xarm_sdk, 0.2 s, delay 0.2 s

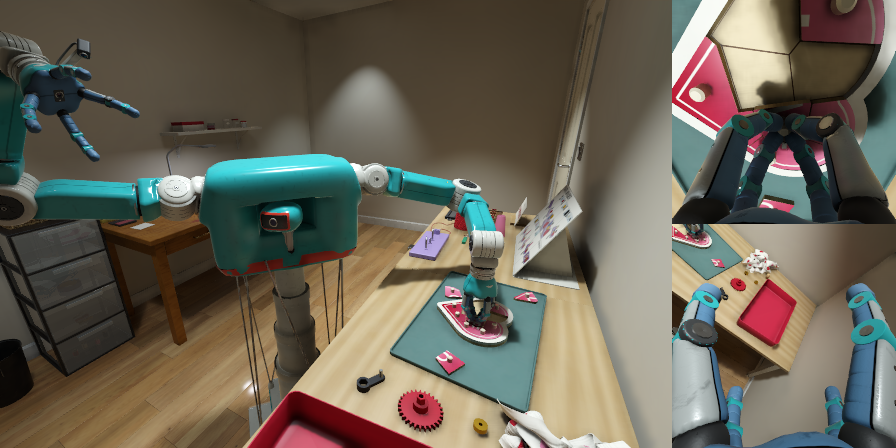R 299 -334 580, 58 63 -53, 68 -72 -12, 126, tips 0 -73 123, 72 0 123, 0 72 123, -72 0 123. L 352 455 37, 0 0 -100, 15 99 0, 8, tips 0 11 123, 11 0 123, 0 -10 123, -11 0 123. Base. Camera 926 -108 570, -90 27 -33, 30 95 -4
right.set_servo_cartesian([298.9, -334.1, 579.5, -167.6, -57.4, 32.7])
right.set_gripper_position(850)
right.move_thumb(0.0, -72.6, 123.2)
right.move_index(72.4, 0.0, 123.3)
right.move_middle(0.0, 72.4, 123.3)
right.move_ring(-72.4, 0.0, 123.3)
left.set_servo_cartesian([351.9, 454.6, 36.8, 179.9, -0.2, 171.5])
left.set_gripper_position(52)
left.move_thumb(0.0, 10.9, 122.6)
left.move_index(10.6, 0.0, 122.5)
left.move_middle(0.0, -10.3, 122.9)
left.move_ring(-10.6, 0.0, 122.8)
base.move(0.0, 0.0, 0.0)

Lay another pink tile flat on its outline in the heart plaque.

right.set_servo_cartesian([298.9, -334.2, 579.5, -167.6, -57.5, 32.7])
left.set_servo_cartesian([353.8, 452.8, 35.3, 179.9, -0.1, 171.4])
left.set_gripper_position(0)
left.move_thumb(0.0, 5.6, 119.9)
left.move_index(2.4, 0.0, 118.0)
left.move_middle(0.0, -2.1, 118.4)
left.move_ring(-2.4, 0.0, 118.1)
